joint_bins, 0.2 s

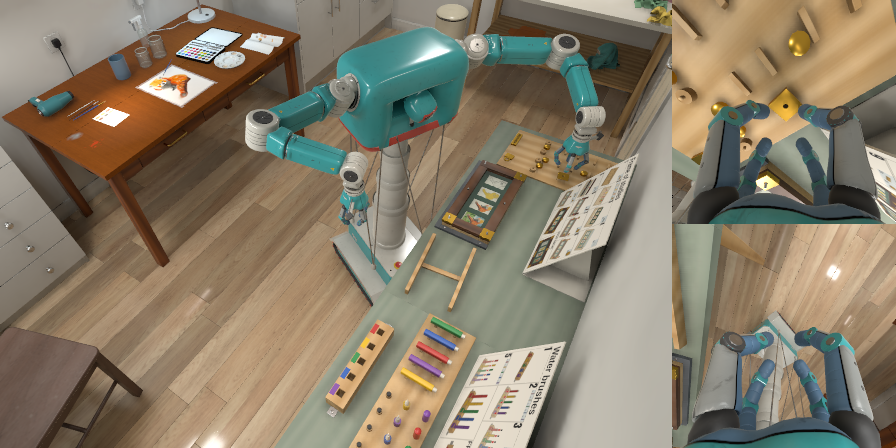R joints 66 93 -68 123 96 -79 -142, 362 -393 161, 0 -1 -100, -99 -12 0, 36, tips 0 -24 123, 25 0 123, 0 25 123, -25 0 123. L joints 60 77 -70 92 -90 75 63, 461 448 75, 0 0 -100, 81 59 0, 46, tips 0 30 123, 30 0 123, 0 -30 123, -29 0 123. Torso joints 464. Base. Camera 1181 -840 1246, -58 27 -77, 47 88 -4

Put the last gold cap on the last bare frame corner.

127 127 127 128 127 129 128 73 128 128 128 128 128 128 128 128 128 128 128 128 124 123 125 123 125 122 127 93 128 128 128 128 128 128 128 128 128 128 128 128 130 128 128 128
